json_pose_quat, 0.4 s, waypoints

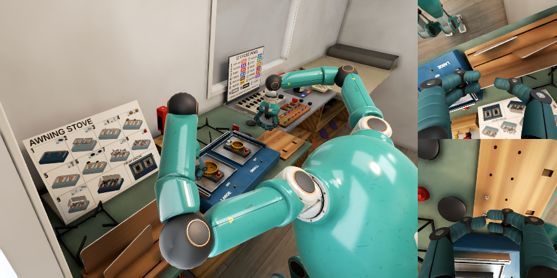R 525 -235 82, -1 -1 -100, -94 -35 1, 1, tips 0 -11 130, 12 8 131, -12 7 130. L 331 391 225, 0 0 -100, 25 97 0, 20, tips 0 19 129, 12 -18 131, -12 -18 131. Base. Camera -137 725 752, 62 -56 -55, -64 -76 5
{"right": {"position": [0.525, -0.235, 0.082], "rotation": [0.007, 0.822, -0.570, -0.002], "gripper": 0.001, "thumb": [0.000, -0.011, 0.130], "index": [0.012, 0.008, 0.131], "middle": [-0.012, 0.007, 0.130]}, "left": {"position": [0.331, 0.391, 0.225], "rotation": [0.001, 0.127, 0.992, -0.001], "gripper": 0.020, "thumb": [0.000, 0.019, 0.129], "index": [0.012, -0.018, 0.131], "middle": [-0.012, -0.018, 0.131]}, "base": [0.000, 0.000, 0.000]}

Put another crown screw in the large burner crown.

{"right": {"position": [0.500, -0.107, 0.128], "rotation": [0.019, 0.917, -0.397, -0.005], "gripper": 0.000, "thumb": [0.000, -0.010, 0.129], "index": [0.012, 0.007, 0.130]}, "left": {"position": [0.331, 0.391, 0.224], "gripper": 0.021, "index": [0.012, -0.019, 0.131], "middle": [-0.012, -0.019, 0.131]}}
